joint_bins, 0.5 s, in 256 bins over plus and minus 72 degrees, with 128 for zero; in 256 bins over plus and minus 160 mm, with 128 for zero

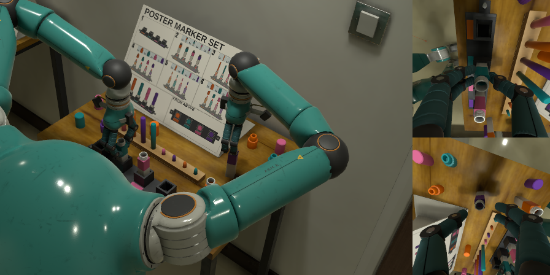R joints 114 62 -70 100 96 -93 -126, 529 -148 130, 1 0 -100, -99 -17 -1, 49, tips 0 -34 146, 12 32 146, -12 32 146. L joints 134 65 -101 128 -80 68 77, 397 115 82, 0 -1 -100, 99 -17 0, 19, tips 0 19 145, 12 -17 146, -12 -17 146. Torso joints 356. Base. Camera -436 -502 1069, 67 30 -67, 47 -88 7

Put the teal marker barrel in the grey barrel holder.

122 127 126 129 123 133 132 77 128 132 128 128 124 128 128 123 128 128 128 128 128 128 128 128 43 128 139 131 128 120 131 128 119 131 128 128 128 128
